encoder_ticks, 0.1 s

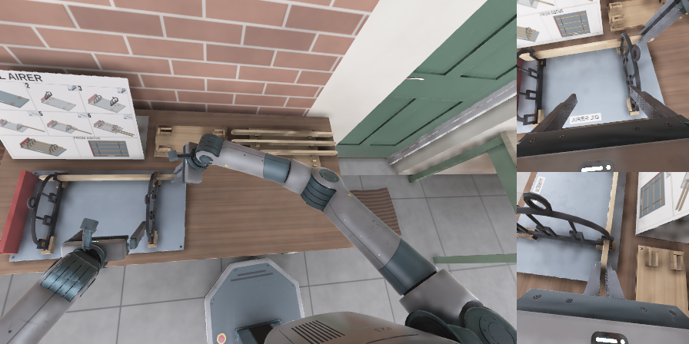R joints 64 -15 -77 58 -113 64 -19, 595 332 903, 3 48 -88, 100 -6 0, 11. L joints 101 101 -124 135 -129 52 42, 427 491 961, 50 -3 -87, -7 -100 0, 128. Torso joints 794. Base. Camera 279 232 1755, 34 -22 -92, -14 -97 18
2776,1880,1169,2706,767,2782,1832,11,3201,3202,636,3585,584,2634,2527,128,794,0,0,2048

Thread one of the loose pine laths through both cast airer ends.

2782,1830,1171,2629,772,2764,1805,0,3201,3202,636,3586,584,2635,2528,128,794,0,0,2048
